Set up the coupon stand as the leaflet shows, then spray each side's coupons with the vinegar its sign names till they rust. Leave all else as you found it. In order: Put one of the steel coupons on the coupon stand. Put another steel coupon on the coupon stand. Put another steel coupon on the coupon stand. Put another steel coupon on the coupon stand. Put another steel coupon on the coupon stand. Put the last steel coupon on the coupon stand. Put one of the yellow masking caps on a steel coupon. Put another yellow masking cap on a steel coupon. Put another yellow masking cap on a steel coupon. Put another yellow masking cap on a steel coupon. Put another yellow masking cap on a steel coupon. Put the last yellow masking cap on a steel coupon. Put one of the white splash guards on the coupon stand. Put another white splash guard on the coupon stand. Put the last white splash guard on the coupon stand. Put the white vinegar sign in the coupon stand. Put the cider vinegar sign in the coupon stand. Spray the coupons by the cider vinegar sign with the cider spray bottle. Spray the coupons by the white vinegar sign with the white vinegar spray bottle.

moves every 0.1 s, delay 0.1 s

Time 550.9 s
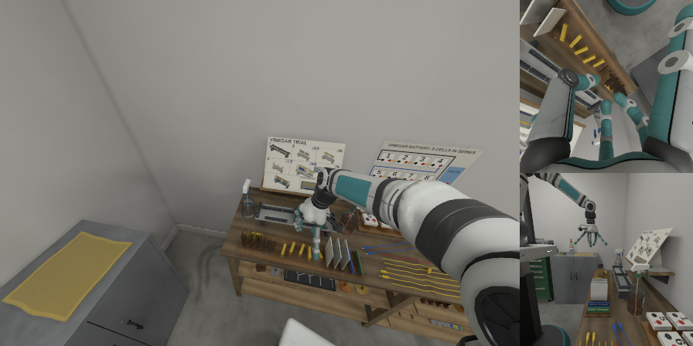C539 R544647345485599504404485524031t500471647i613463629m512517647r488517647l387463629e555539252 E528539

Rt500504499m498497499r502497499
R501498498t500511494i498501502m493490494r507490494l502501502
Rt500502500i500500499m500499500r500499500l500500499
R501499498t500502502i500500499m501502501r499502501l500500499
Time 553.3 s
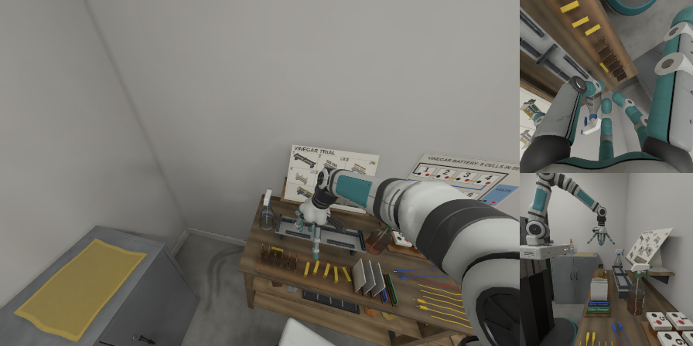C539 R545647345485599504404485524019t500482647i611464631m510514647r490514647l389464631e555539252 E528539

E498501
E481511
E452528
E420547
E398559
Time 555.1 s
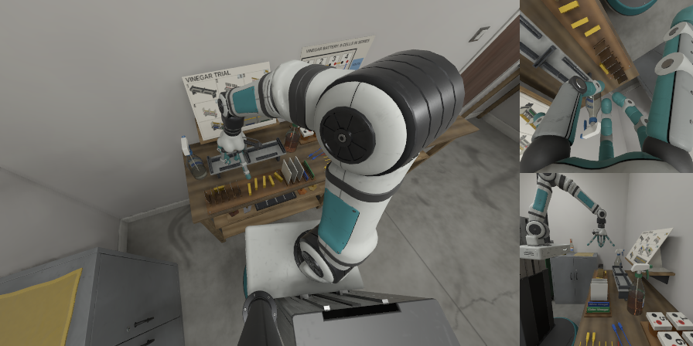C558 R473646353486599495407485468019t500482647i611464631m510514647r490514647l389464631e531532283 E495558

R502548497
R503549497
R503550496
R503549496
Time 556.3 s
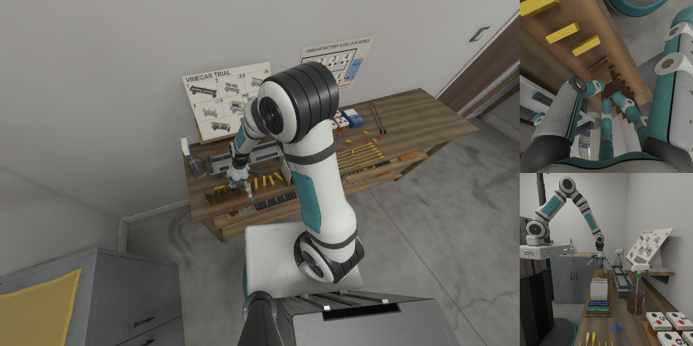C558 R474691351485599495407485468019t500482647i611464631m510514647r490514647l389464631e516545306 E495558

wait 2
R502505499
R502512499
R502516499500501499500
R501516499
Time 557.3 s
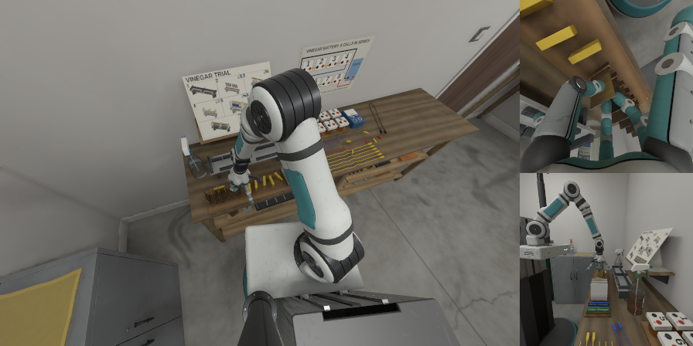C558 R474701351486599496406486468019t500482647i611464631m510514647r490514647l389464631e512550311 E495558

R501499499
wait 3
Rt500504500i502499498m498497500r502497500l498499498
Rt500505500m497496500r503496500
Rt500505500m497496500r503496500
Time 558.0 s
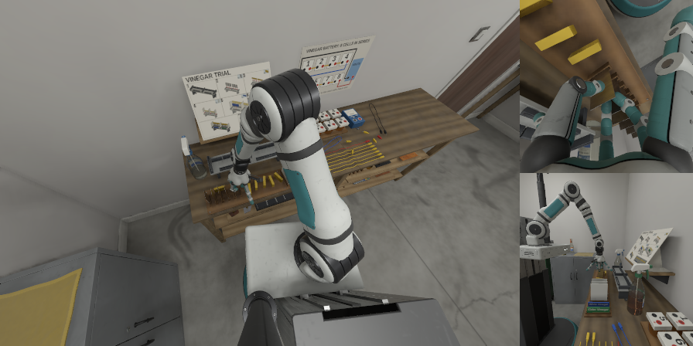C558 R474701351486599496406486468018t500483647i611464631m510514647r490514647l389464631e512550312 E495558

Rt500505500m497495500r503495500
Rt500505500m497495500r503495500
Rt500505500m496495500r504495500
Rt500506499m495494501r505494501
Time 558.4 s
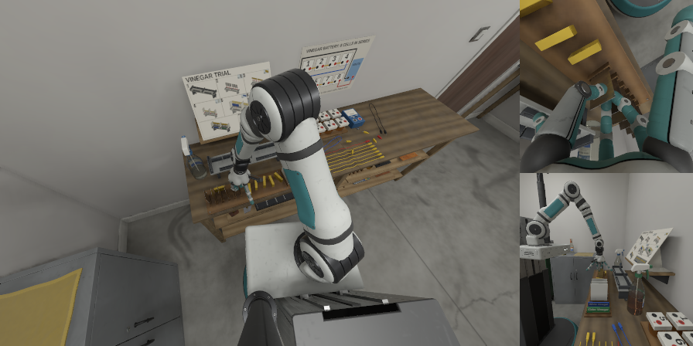C558 R474701351486599496406486468006t500489647i611464631m507509647r493509647l389464631e512550312 E495558

Rm495495501r505495501
Rt500505497i501500499m495495495r505495495l499499499
Rt500509494i498501502m492491491r508491491l502500502
R502497499t500513491i495502505m491489488r509489488l505502504
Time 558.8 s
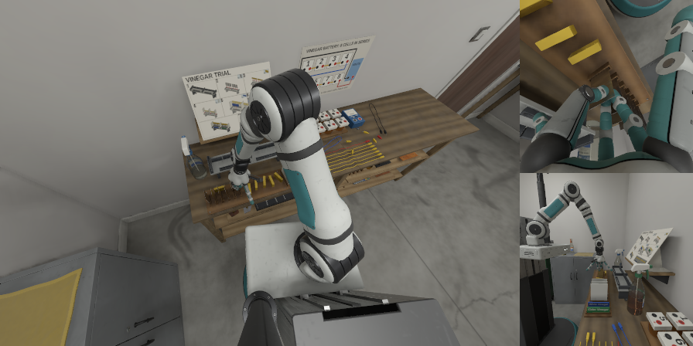C558 R474701351486599496406486468001t500492647i611464631m506506650r494506650l389464631e512550312 E495558

R503492500t500511492i493502506m491490490r509490490l507503506
R504483500500501500500t500511493i493502506m490488491r510489491l506502505
R502473500500503500500i494502505l506502505
R501462499500509499500t500510494l506502504
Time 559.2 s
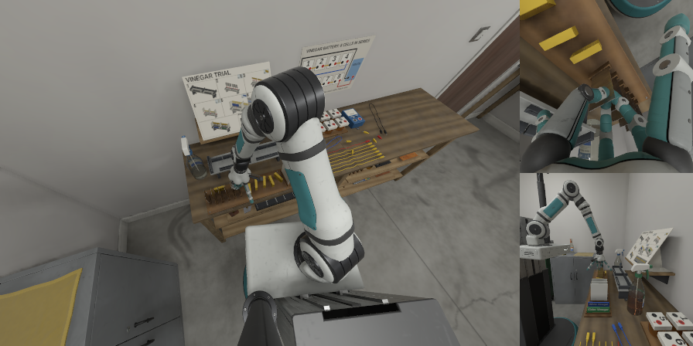C558 R475698351486599496406486468000t500494645i605466636m506507647r494507647l395466636e514548310 E495558

R501451499500516499500
R504447503499522499500
R509448512499527498500i499500500l504501502
R516460525500529498500l505502503
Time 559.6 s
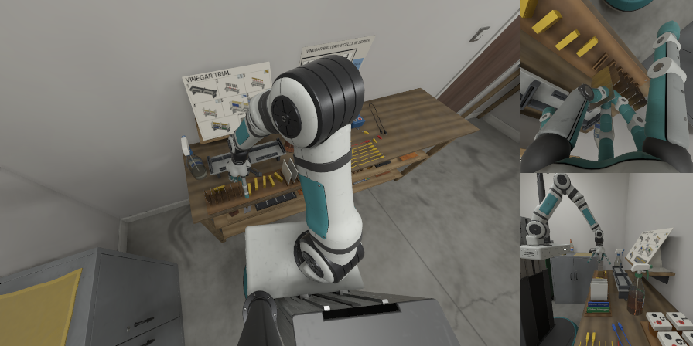C558 R475679352487599498401487490000t500494645i600468640m506506648r494506648l401468640e521539298 E495558

R524478537500528499500
R529493545500526500500l505501503
R530501548500525500500
R530504547501524500500
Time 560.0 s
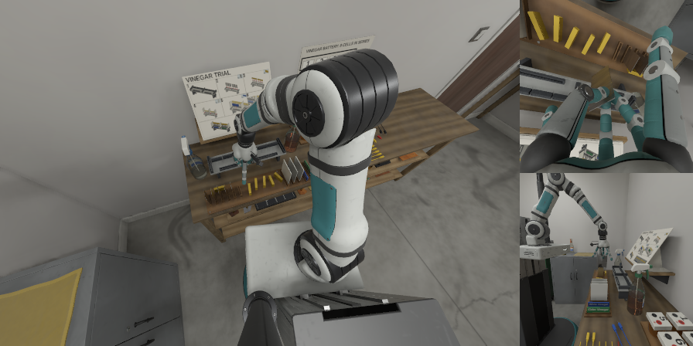C558 R483668364488599503404488526000t500494645i595469643m506506648r494506648l405470643e527537298 E495558

R531504547501523500500
R531503547501523501500
R530503547501523501500
R530503547501523500500
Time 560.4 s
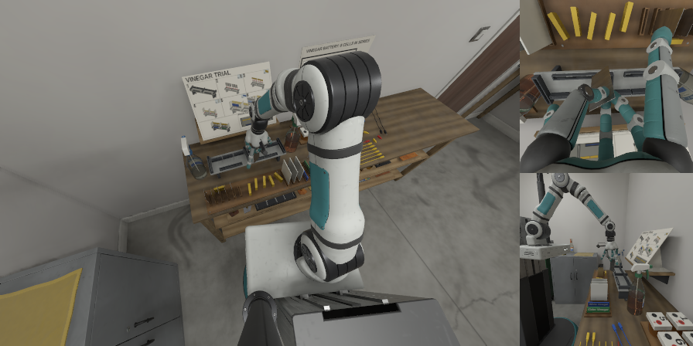C558 R497670387490599507422488561000t500494645i595469643m506506648r494506648l408470645e529542308 E495558

R530503547501523500500
R530503546501523500500
R530503546501522500500
R526503540502519500500
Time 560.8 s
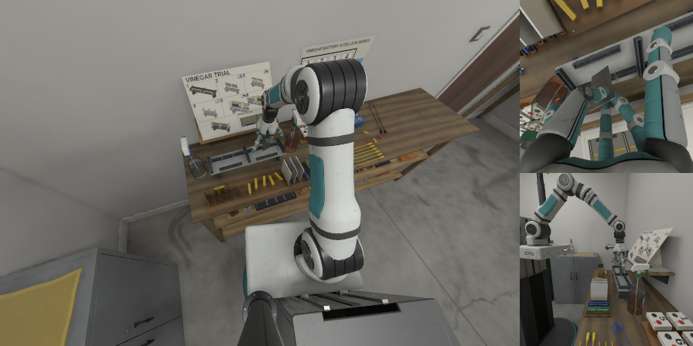C558 R510672408492599510447487584000t500494645i595469643m506506648r494506648l409470645e532550320 E495558

R519502528501514500500
R512500516501509500500
R506499507
R503499502501501499500
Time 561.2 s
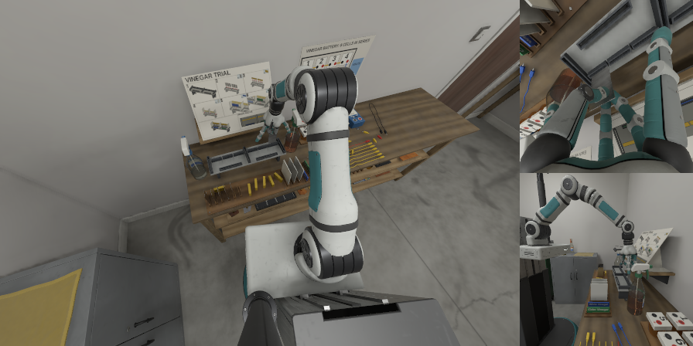C558 R518673421495599512467486593000t500494645i595469643m506506648r494506648l409470645e535557327 E495558

hold
hold
hold
R502503498502501500500
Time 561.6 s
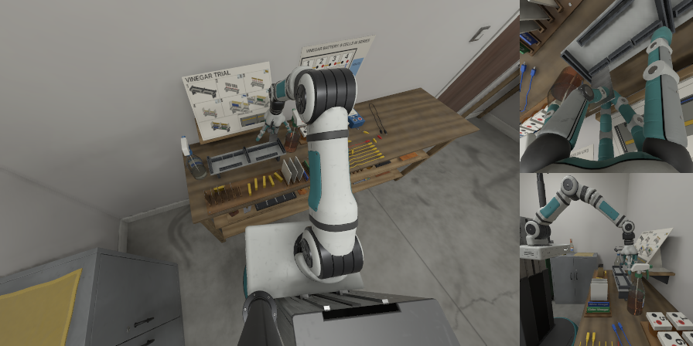C558 R519673422496599513468486594000t500494645i595469643m506506648r494506648l409470645e535557328 E495558

R503508498503502499500
R502512498
R502514499
R502514499
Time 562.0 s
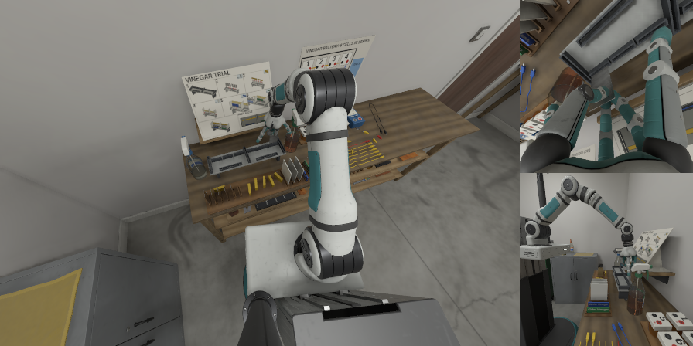C558 R519676422497599516469484594000t500494645i595469643m506506648r494506648l409470645e534557328 E495558

R501512499
R501508499
R501503499
hold
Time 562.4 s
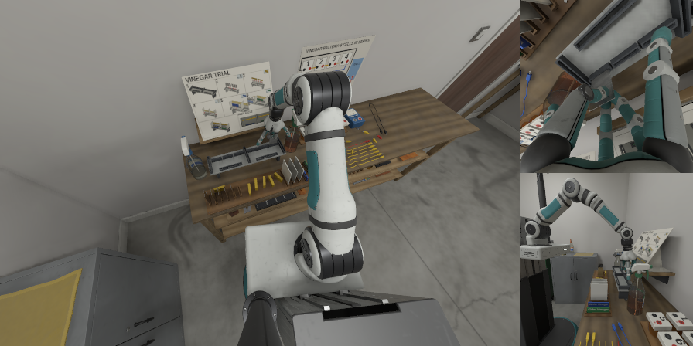C558 R519682422497599516469484594000t500494645i595469643m506506648r494506648l409470645e534560330 E495558

R501499499
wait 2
Rt500507496i504499498m492491493r508491493
Rt500502499i501500499m497497498r503497498
Rt500499500i499500500m500501500r500501500
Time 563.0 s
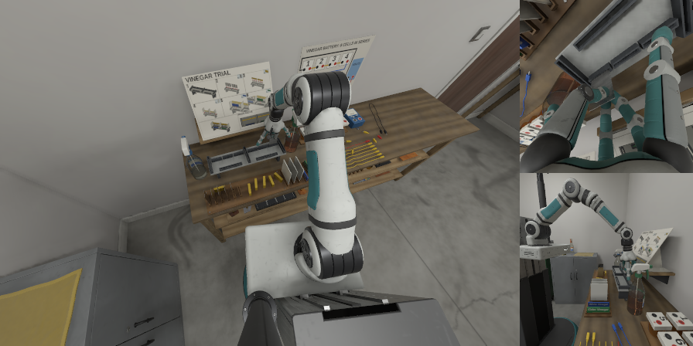C558 R519682422497599516469484594000t500494645i596469643m506506648r494506648l409470645e534560330 E495558

Ri499500501r500501500
Rm500500499r500501499
Rt500499499m500500499r500500499
Rt500496500i502499499m502503499r498502499l496499498
Rt500491500i508498495m503505499r497505499l490497494
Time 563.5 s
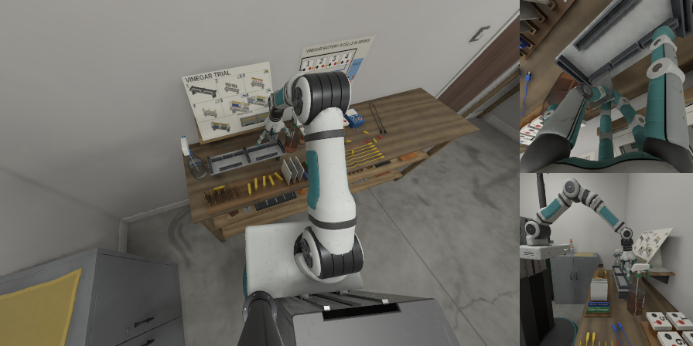C558 R519682422497599516469484594004t500492645i595469643m507508648r492508648l408470645e534560330 E495558

Rt500489501i508497494m504507499r497506499l488496493
Rt500493501i512496491m503505500l489497493
Rt500498501l492498494
Ri507498494
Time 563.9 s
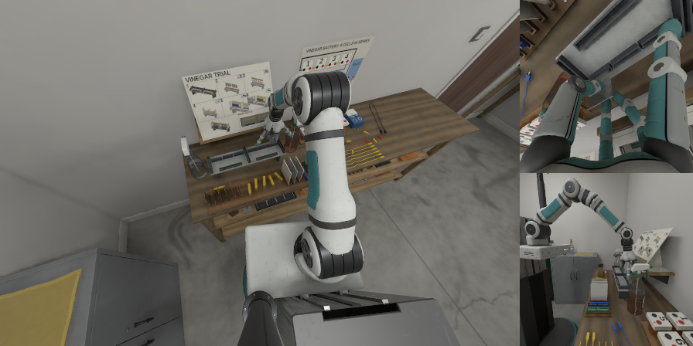C558 R519682422497599516469484594019t500482646i603466637m511514647r490514646l396466637e534560330 E495558

R501497499i504499497l495498495
R501489499i504499497l494498494
R501479498500499500500
R497472492499491500500i504499496
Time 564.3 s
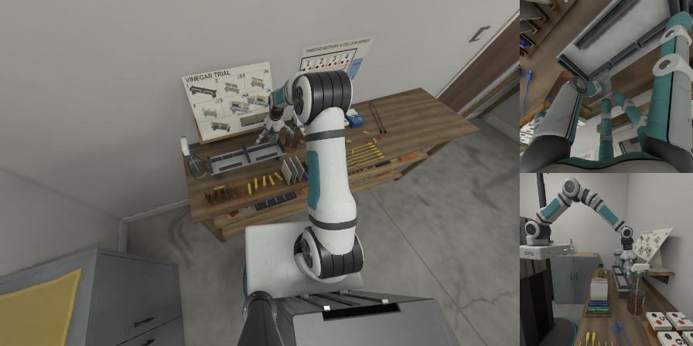C558 R519679422497599516469484594019t500483647i608465634m511514647r489514647l390464632e534559329 E495558

R490473484499482500500i504499496
R481487473499477500500
R473503463499475500500t500499500l499500500
R469512457499474500500
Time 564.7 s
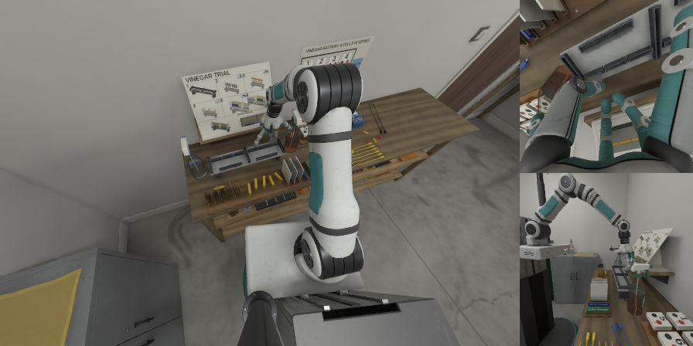C558 R513672413493599513445485582019t500483647i612464630m511514647r489514647l388464629e533553323 E495558

R469512456500474500500
R470512456500475501500
R470511457499475501500
R469512457499475500500
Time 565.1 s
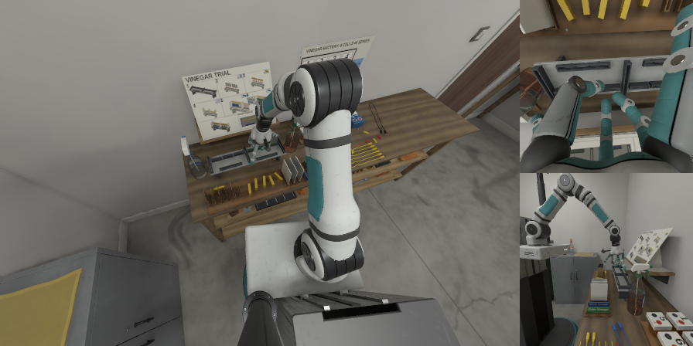C558 R499678395489599510419485556020t500482647i613464629m511514647r489514647l387464629e529548317 E495558

R469512457499474500500
R469512457499474501500
R470511457499475501500
R470511457499475501500
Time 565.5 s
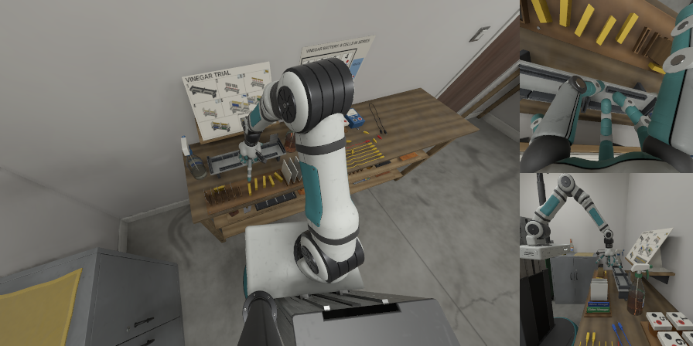C558 R485683377486599504403486521020t500482647i613464629m511514647r489514647l387464629e523546312 E495558

R469511457499475501500
R469512458499475501500
R471511460499476500500
R478508469500482500500
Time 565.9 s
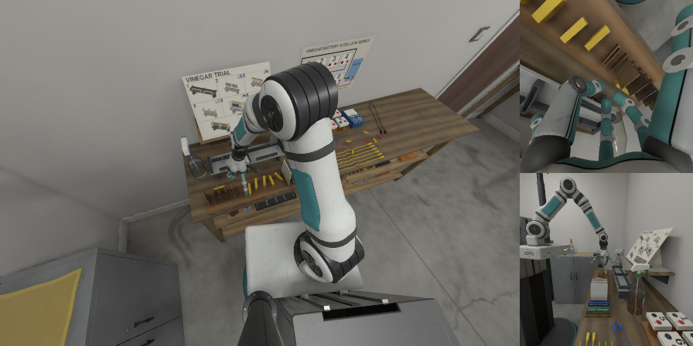C558 R471689359486599497402486485020t500482647i613464629m511514647r489514647l387464629e516546308 E495558

R486505479500488501500
R494502488499494501500
R498500495499497501500
hold
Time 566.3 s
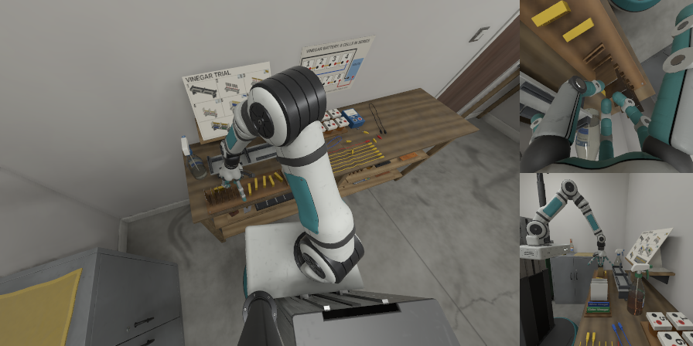C558 R466691351486599495406485469020t500482647i613464629m511514647r489514647l387464629e512547306 E495558

R501499499
R501499499
hold
R501500499
R501506499501500500500
R501512499
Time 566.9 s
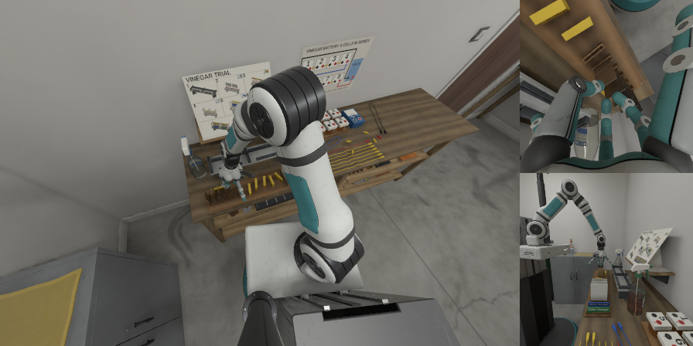C558 R465691351486599494406485469020t500482647i613464629m511514647r489514647l387464629e512547306 E495558

R501515499
R501516500
R501515499
R501512499501500500500
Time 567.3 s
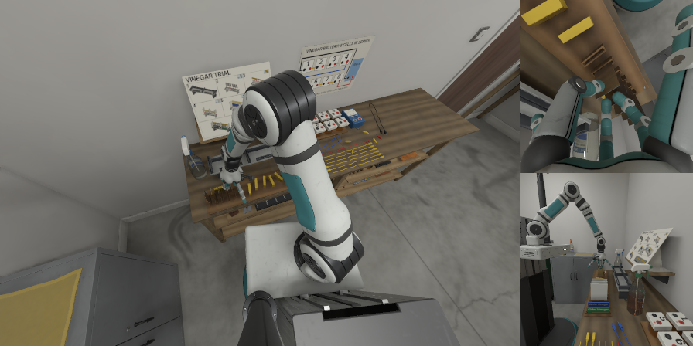C558 R465697351486599495406485469020t500482647i613464629m511514647r489514647l387464629e509550310 E495558

R501506499
hold
hold
Rt500502500m498498500r501499500
Rt500505500m496495500r503496500
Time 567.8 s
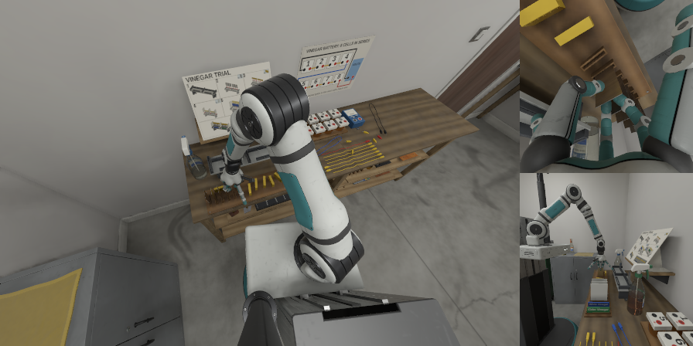C558 R465701351486599496406485468020t500482647i613464629m511514647r489514647l387464629e508552311 E495558

Rt500505500
Rt500505500m496495499r503496500
Rt500505500m496495499r503496500
Rt500505500m496495500r503496500
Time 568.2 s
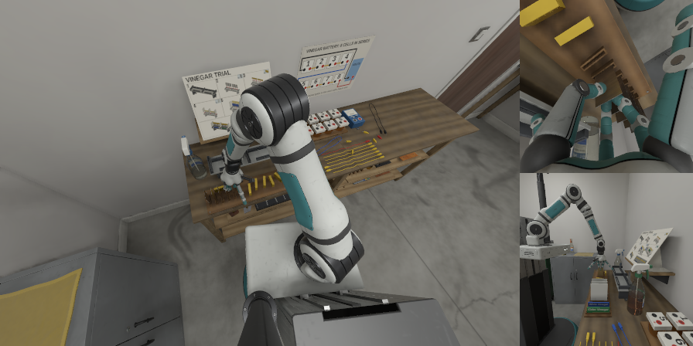C558 R465701351486599496406485469010t500487647i613464629m507510647r492511647l387464629e508552311 E495558

Rt500505500m496495502r504495500
Rt500505500m496495501r505494501
Rt500502499m496495500
Rt500505496i498500502m494493494r505495495l501500501
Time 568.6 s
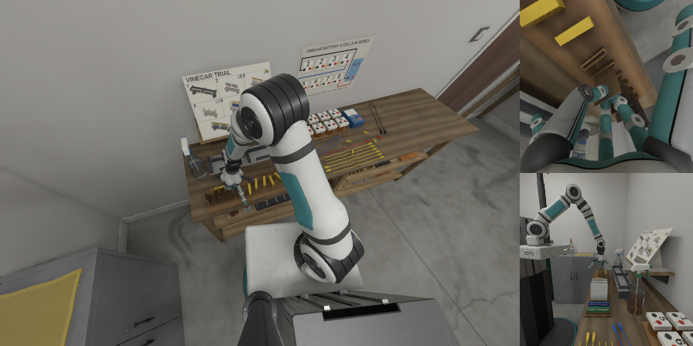C558 R465701351486599496406485469002t500492647i613464629m506507650r493508649l387464629e508552311 E495558

R501500499t500510493i495502505m491490490r508492491l504501504
Rt500513491i494502505m489489488r509491489l507502506
Ri494502505m490489490l507502506
Rt500511493i494502505m489487492l506502505
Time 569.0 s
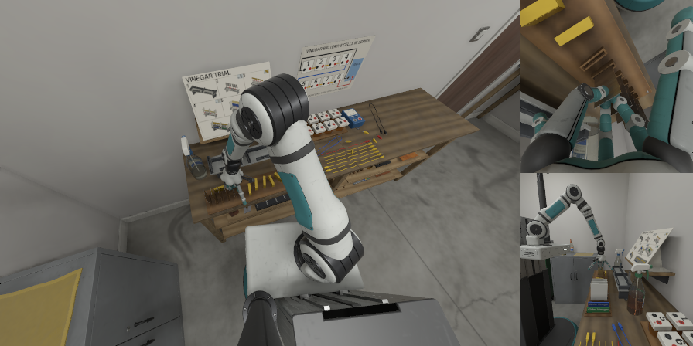C558 R465701351486599496406485469000t500493646i609465633m506505648r494506647l390464632e508552311 E495558

R502498499t500510494i494502505r509490492l506502505
R503494499i494502504m489486492l506502505
R504489500i494502504
R503481500500501500500t500511493i495502503
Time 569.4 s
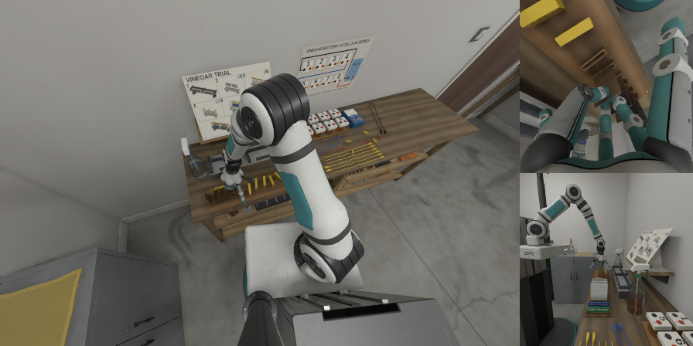C558 R466700351486599496406485469000t500493646i602467638m505505650r494506647l398467638e508552311 E495558

R502472500500504500500i494502504
R501461500500511499500
R502453501499519498500i495501503
R508454510499525498500
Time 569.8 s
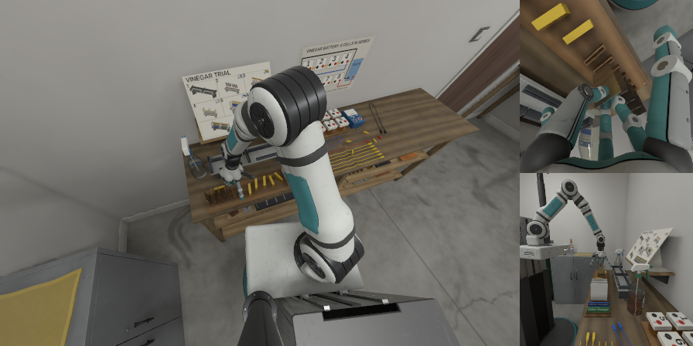C558 R466689351486599497404486476000t500493646i595469643m505504650r494506647l400468640e513545305 E495558

R516461523500528499500i499500500
R523475535500527500500
R526488542500525500500i499500500
R528495545500524500500i498501501
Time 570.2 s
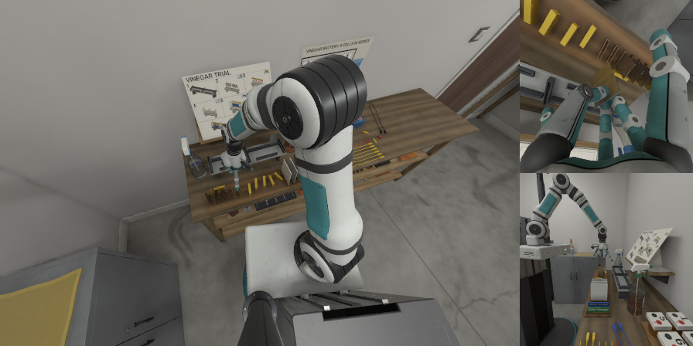C558 R472673361487599502402487514000t500493646i593470644m505504650r494506647l400468640e521540299 E495558

R528495545501524500500
R529495545501523500500i497501501
R529495544501523500500
R529495544501523500500
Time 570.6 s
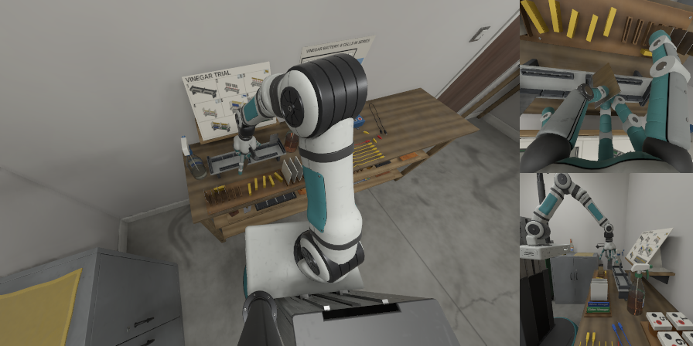C558 R484671380488599506413487547000t500493646i591471645m505504650r494506647l400468640e524542307 E495558

R528494545501524500500
R528495545500524499500
R528495544501523499500
R528496543501523500500
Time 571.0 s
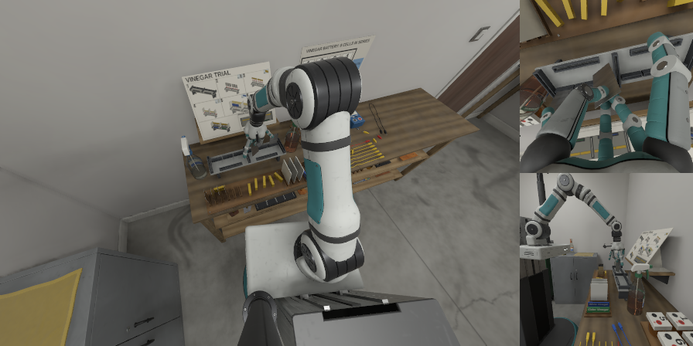C558 R496670400491599509435487575000t500493646i589471645m505504650r494506647l400468640e527547315 E495558

R526498540501523500500
R518505527501518500500
R509511512501513500500
R503509503501507501500
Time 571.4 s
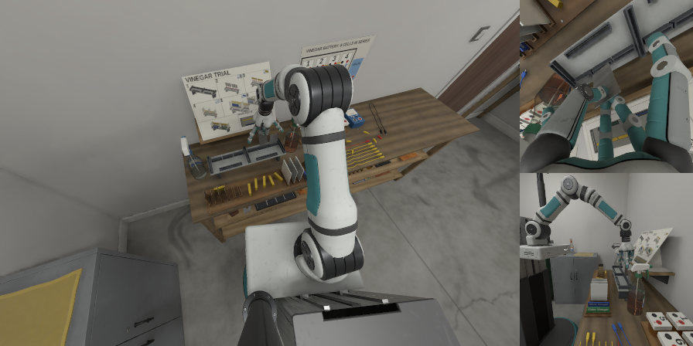C558 R506670416495599512462487591000t500493646i589471645m505504650r494506647l400468640e530554324 E495558

R502504500501503500500
R502500499501501500500
hold
R501499499t500511493m489486490
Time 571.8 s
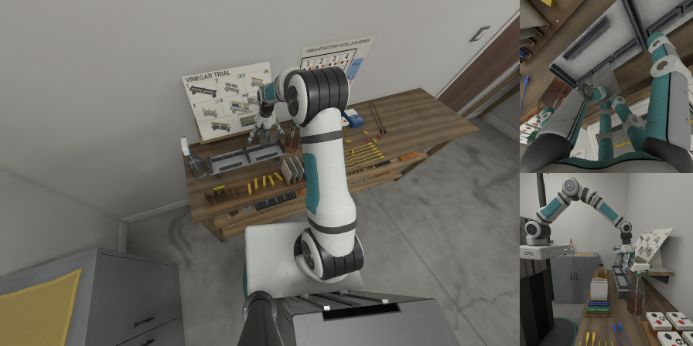C558 R507673417496599513468486594000t500493646i589471645m505504650r494506647l400468640e530555325 E495558

hold
R500500499500500501500
R500503499502502504500
R501507499504504507500
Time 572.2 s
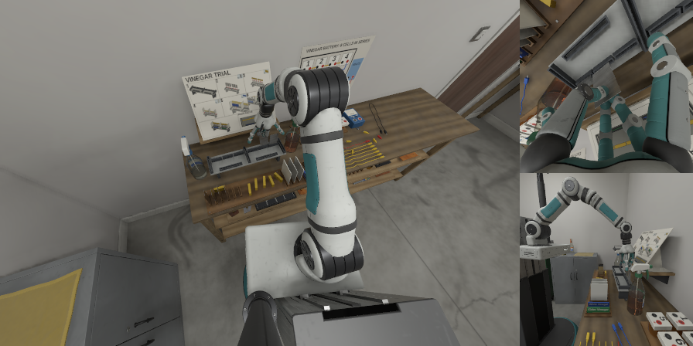C558 R507673417495599513468486594000t500493646i589471645m505504650r494506647l400468640e530556325 E495558

R502510499503503506500
R502512499
R501513500
R501512499
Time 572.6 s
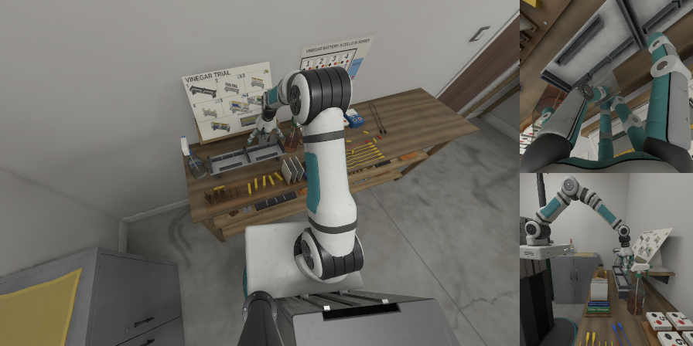C558 R506678417489598517473480594000t500493646i589471645m505504650r494506647l400468640e531556326 E495558

R501508499
R501503499
R501500499
hold
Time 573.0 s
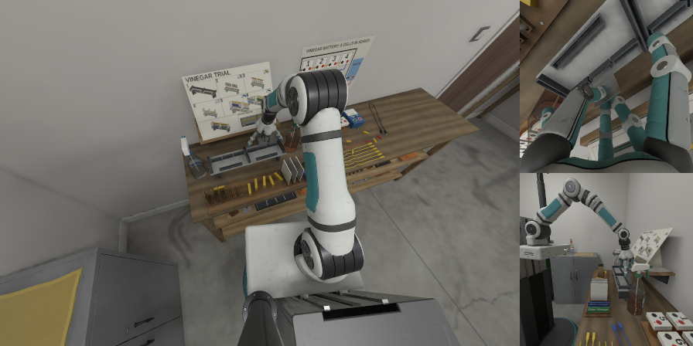C558 R506682417489598517473480594000t500493646i589471645m505504650r494506647l400468640e531558327 E495558

hold
Rt500508496m492489493r507493495
Rt500503499m497496498r502498499
Rt500499500m500500499r500501500
Rm501502498
Rt500499499m502503499r500501499
Rm501501498r499501499
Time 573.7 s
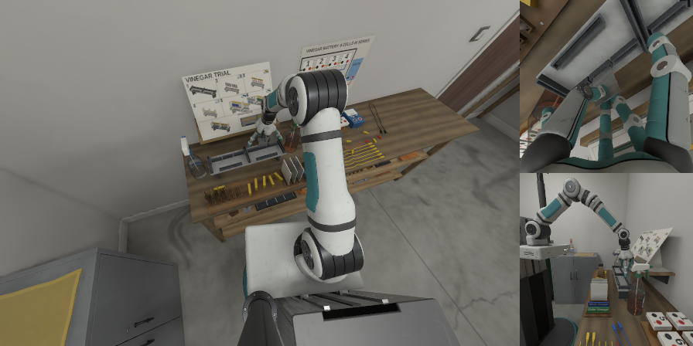C558 R506682417489598517473480594002t500491647i589471645m506506650r493507647l400468640e531558328 E495558

Rt500497499m501502498r498502499
Rt500493500i508497496m503506498r497505500l496499497
Rt500491500i513496492m504508499r497506500l493498495
Rt500494501i513496492
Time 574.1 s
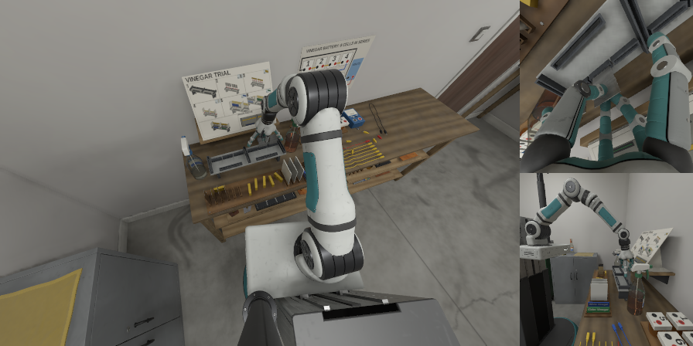C558 R506682417489598517473480594006t500489646i589471645m507507647r492508646l400468640e531558328 E495558

Ri513496491m502504500r499503500l493498494
Rl494498495
R501498499i507498495r500501500l494498494
R501489499i506498495
